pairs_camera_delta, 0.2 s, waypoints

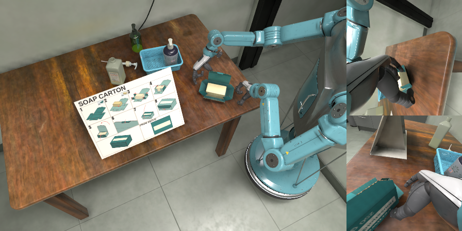R 162 -186 1329, 30 80 53, -95 22 21, 52, tips 16 1 124, 15 92 125, 6 44 74. L 316 -92 1257, -47 47 75, -1 84 -54, 37, tips 16 -12 113, 17 -84 114, 6 -44 74. Base. Camera 1083, -1 -52 -86

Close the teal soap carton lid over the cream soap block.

R: position x=+0 y=+3 z=+2 rotation rx=+2.1 ry=+0.8 rz=-5.5 grip=-1 thumb thumb_x=+0 thumb_y=+1 thumb_z=+0 index index_x=+0 index_y=-1 index_z=+0 middle middle_x=+0 middle_y=+0 middle_z=+0 | L: position x=+13 y=+12 z=+36 rotation rx=+1.3 ry=+1.7 rz=-5.8 grip=-1 thumb thumb_x=+0 thumb_y=+0 thumb_z=+0 index index_x=-1 index_y=+1 index_z=-1 middle middle_x=+0 middle_y=+0 middle_z=+0 | base forward=+0 left=+0 turn_left=+0.0
